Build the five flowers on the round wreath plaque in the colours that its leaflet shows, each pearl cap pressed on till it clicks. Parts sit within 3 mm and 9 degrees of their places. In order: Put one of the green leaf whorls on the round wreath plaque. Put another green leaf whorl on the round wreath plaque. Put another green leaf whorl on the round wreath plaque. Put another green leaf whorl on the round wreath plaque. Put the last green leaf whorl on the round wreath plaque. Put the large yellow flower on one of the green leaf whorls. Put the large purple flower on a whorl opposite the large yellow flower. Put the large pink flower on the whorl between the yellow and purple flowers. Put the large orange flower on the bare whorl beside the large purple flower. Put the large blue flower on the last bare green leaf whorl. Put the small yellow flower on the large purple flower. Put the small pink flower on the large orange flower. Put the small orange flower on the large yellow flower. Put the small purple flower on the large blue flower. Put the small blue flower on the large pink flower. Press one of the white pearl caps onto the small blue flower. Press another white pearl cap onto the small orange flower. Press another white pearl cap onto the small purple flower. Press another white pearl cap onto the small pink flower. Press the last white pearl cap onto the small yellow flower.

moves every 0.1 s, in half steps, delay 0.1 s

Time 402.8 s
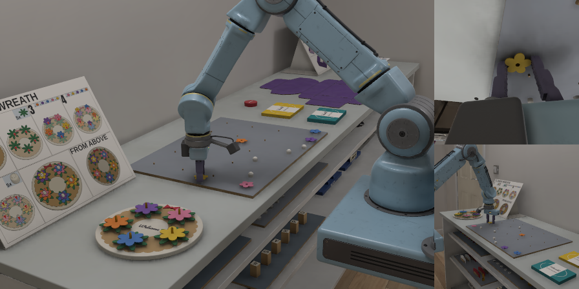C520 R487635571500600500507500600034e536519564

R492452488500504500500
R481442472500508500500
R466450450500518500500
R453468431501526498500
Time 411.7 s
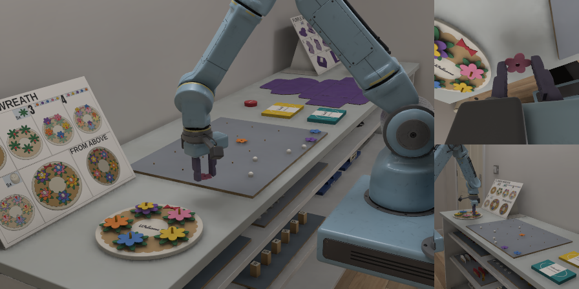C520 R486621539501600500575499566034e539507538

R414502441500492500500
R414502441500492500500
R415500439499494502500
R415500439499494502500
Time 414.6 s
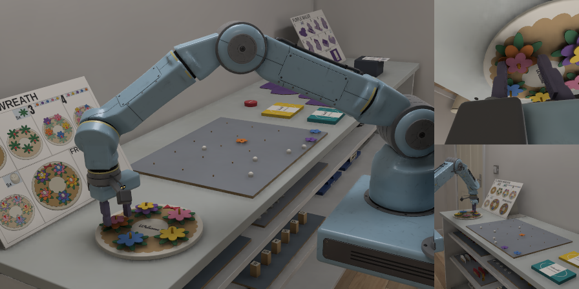C520 R440631508501600501567499574043e511541519

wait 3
R500484500
R503468505
R516458531
R532460559500498500500
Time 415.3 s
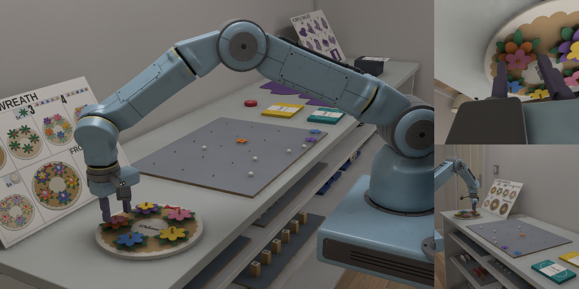C520 R441628508501600501567499574043e512539519

R544472579
R549488589500496500500
R550498594500496500500e531460564
R551498596500496500500
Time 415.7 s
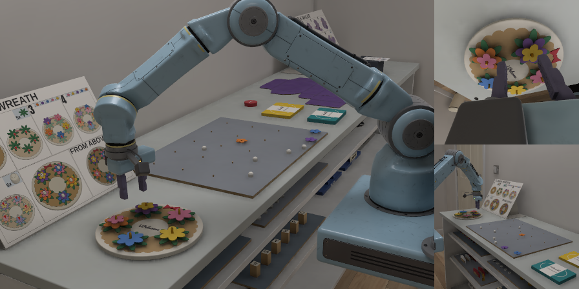C520 R449622524501600501566499575043e518528528

R553498594500496500500
R552500591500496500500
R553500594500496500500
R551500596500496500500
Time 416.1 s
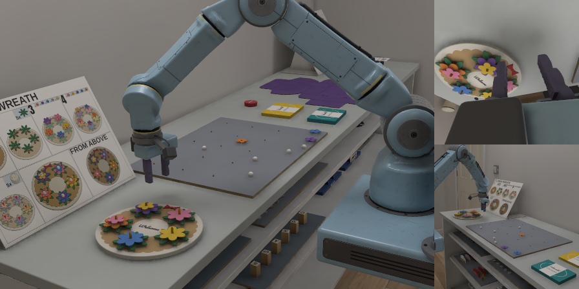C520 R461622544500600500563500577043e525521541

R551500596500496500500
R550500594500494500500
R553500594500494500500
R551500593500496500500
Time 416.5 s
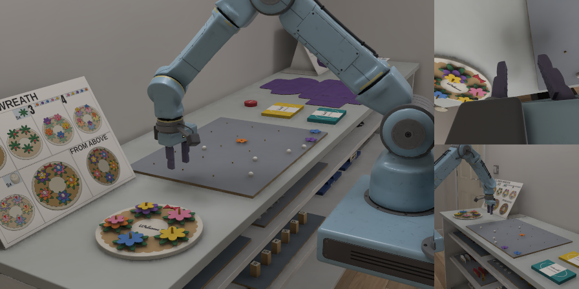C520 R472622565500600500561500580043e532517553

R553500594501496498500
R550500594500494500500
R551500596500494500500
R553500594500496500500
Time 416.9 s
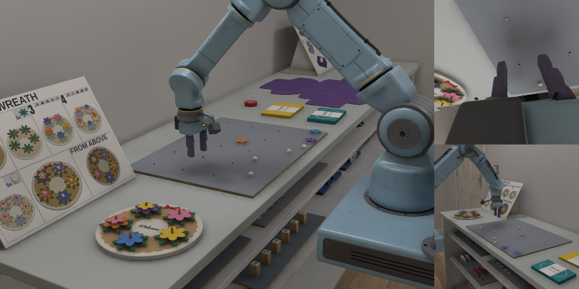C520 R483622585500600500557500582043e539516564

R553500594500496500500
R551500596500496500500
R551500596500496500500
R551500593500496500500
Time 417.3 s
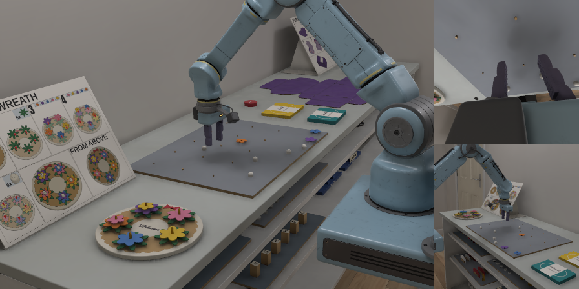C520 R495622605500600500555500584043e547516575

R553502594500496500500e540516553
R551504593500496500500e540520553
R551508593500496500500
R548512587
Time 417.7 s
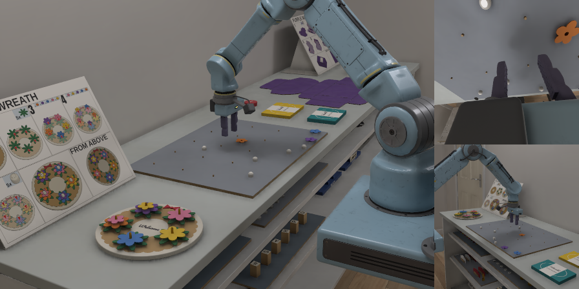C520 R506623626500600500552500586043e555520587

R537520566502498501500
R523522542
R509514518
R503506505
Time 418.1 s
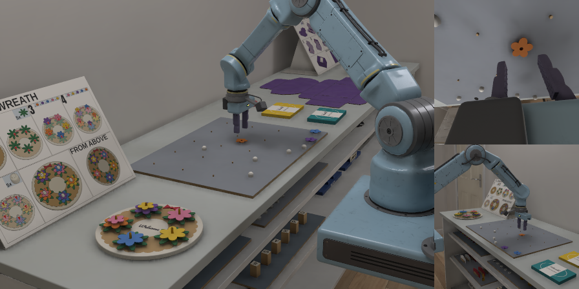C520 R514626640500600500550500586043e560525595

hold
hold
R498516499
R498530499
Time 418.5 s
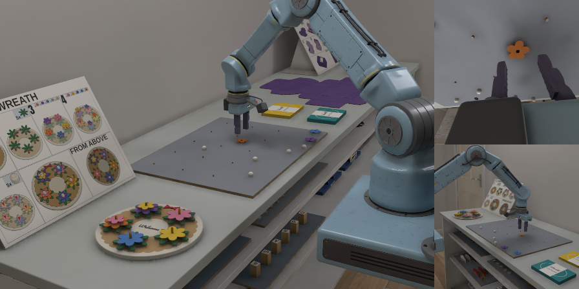C520 R515627641500600500550500586043e560525595

R500534500
R502526501
R501520498
R500514500
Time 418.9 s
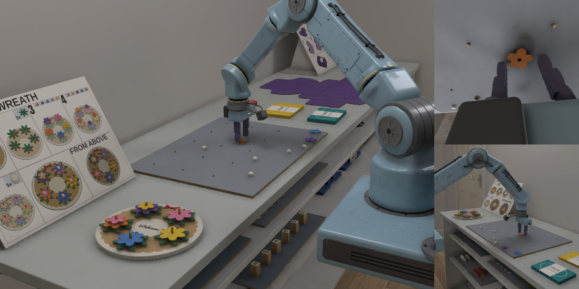C520 R515633641500600500550500586043e558529597

R500506503
R502502504
R503500503
R502500501
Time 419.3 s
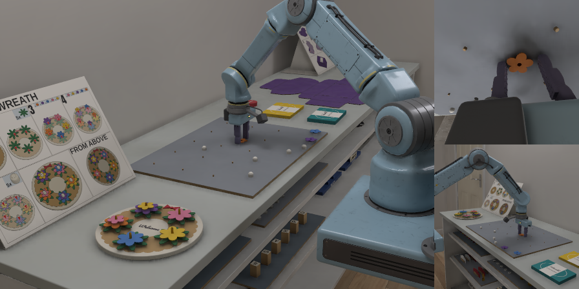C520 R515635641500600500550500586043e558530598

R500500500500500500460
R500500500500500500460
R500500500500500500460
R500500500500500500465
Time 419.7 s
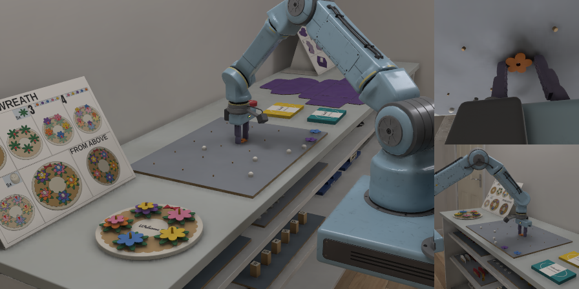C520 R515635641500600500550500586035e558530598

hold
hold
hold
hold
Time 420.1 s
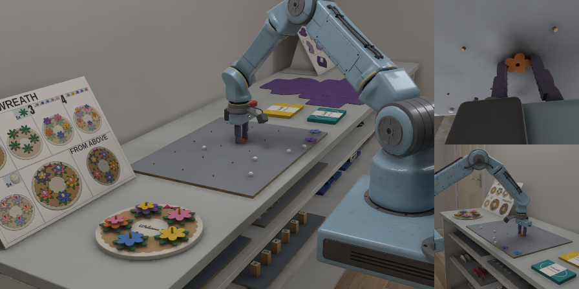C520 R515635641500600500550500586034e558530598

R500484500
R498466496
R493446477
R487438453498502499500
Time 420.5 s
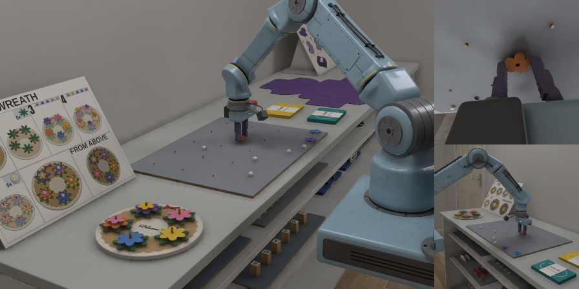C520 R515631641500600500550500586034e559528597

R478452426
R471476405500502500500
R471492396501504498500
R471496396
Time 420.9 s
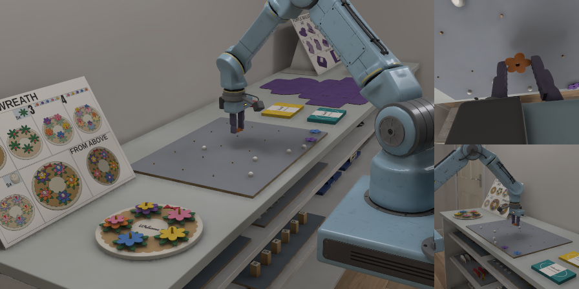C520 R510622626500600500552500586034e558518586

R469500395500504500500
R470500394500504500500
R470500394500504500500
R469500395500504500500
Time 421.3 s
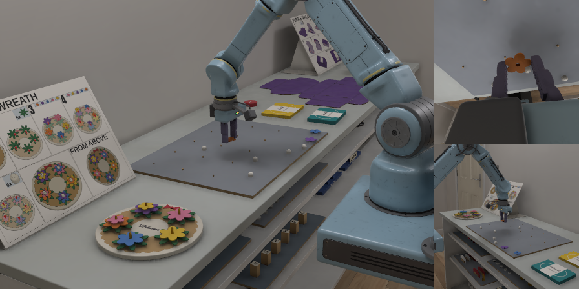C520 R504622603500600501554499584034e552512574

R471500396500506500500
R471500396500506500500
R470500394500504500500
R470500394498504499500e478494451
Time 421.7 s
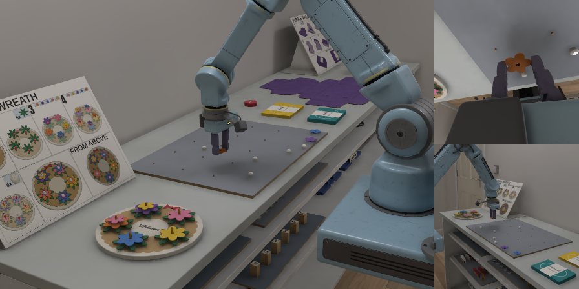C520 R497621581500600501558499582034e547509561

R469500395500504500500
R471500396500504500500
R470500394500506500500
R471500396
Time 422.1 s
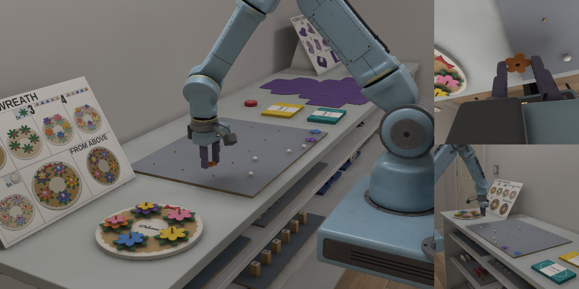C520 R491622558500600501560499580034e542508549

R469500395500504500500
R469500395500504500500
R469500395500504500500
R472500395500504500500
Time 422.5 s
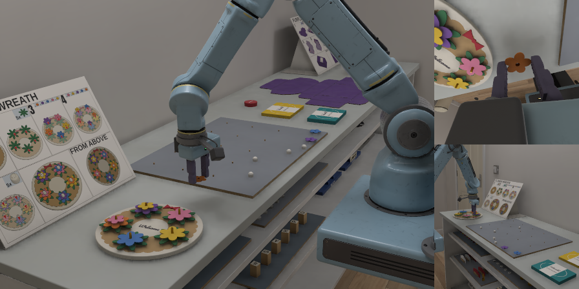C520 R484621535500600502563499577034e537508535

R470500394500504500500
R471500396500504500500
R469502398500504500500
R472500401
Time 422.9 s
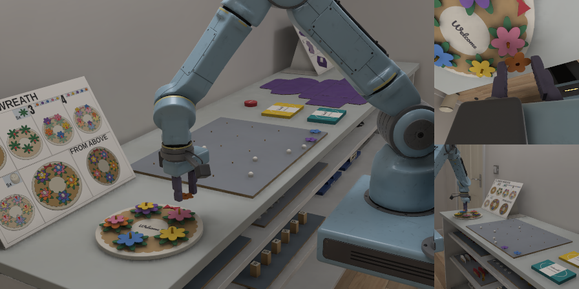C520 R477621512500600502566498575034e533512522

R477500420500502500500
R484500446
R493500474
R499500492
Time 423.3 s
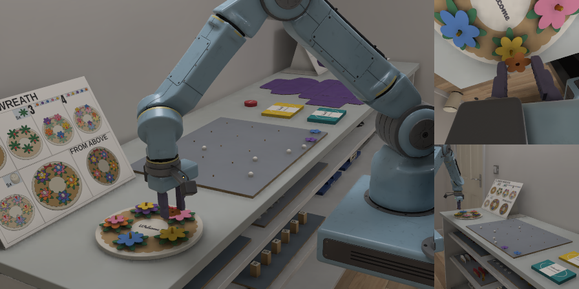C520 R472622495500600503567498574034e530516511

hold
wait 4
R499500502
hold
hold
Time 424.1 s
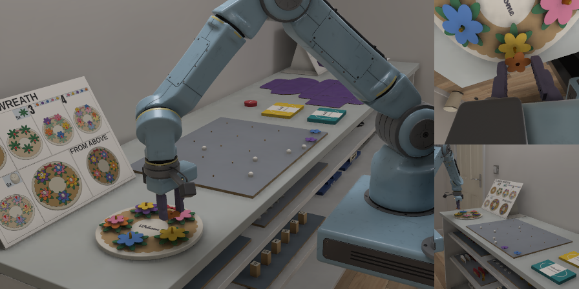C520 R472622494500600502567498574034e530516511

hold
R500514500503500497500
R500528500508500493500
R500530500508500493500
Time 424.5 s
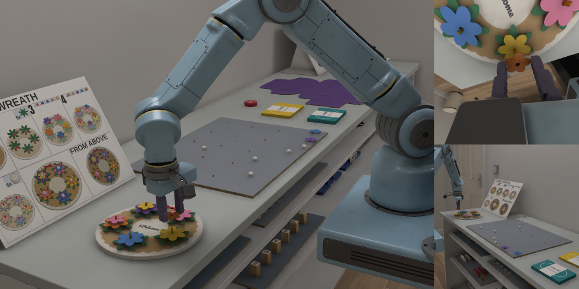C520 R472623494502600504567496574034e529517511

R501524498505500497500
R500518500
R500518500
R502518501
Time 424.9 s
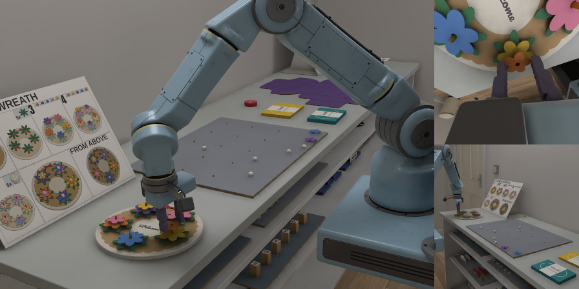C520 R472629494504600507567492574034e526521508

R500516500
hold
hold
R500500500
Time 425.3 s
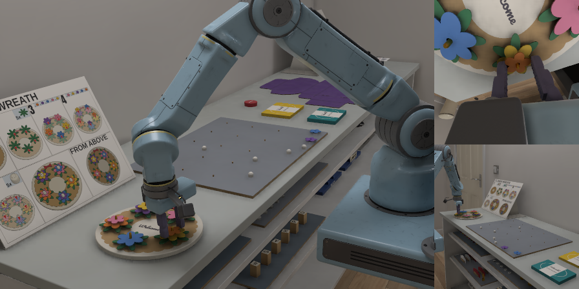C520 R472631494504600507567492574034e525522507

hold
R500502500500500500510
R498500499500500500509
R497500497
hold
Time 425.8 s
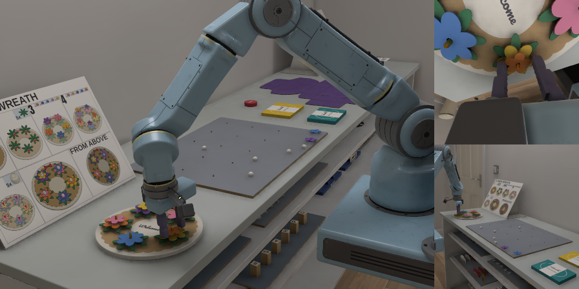C520 R472631494504600507567492574040e525522507

hold
hold
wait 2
R500486500
R503468505
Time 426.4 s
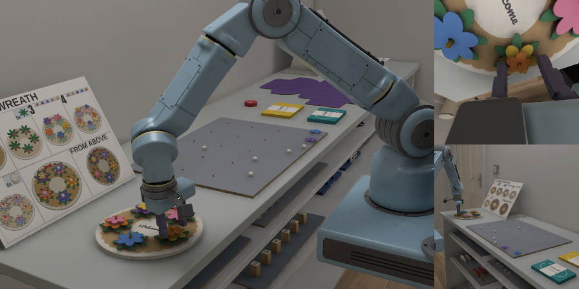C520 R472631494504600507567492574043e524522507

R519458528
R536458555
R549472576498498499500
R556488584498494499500e533460558
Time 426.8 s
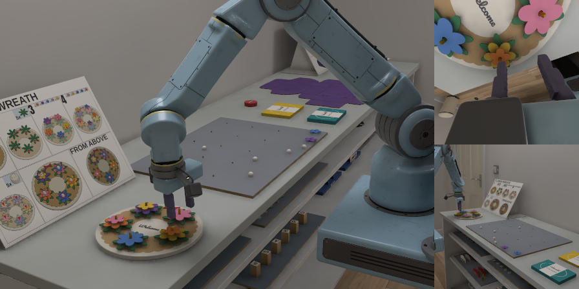C520 R477622502504600507567492574043e530515511

R558498591500494500500
R559498592500496500500
R559500589500494500500
R559500589499494502500
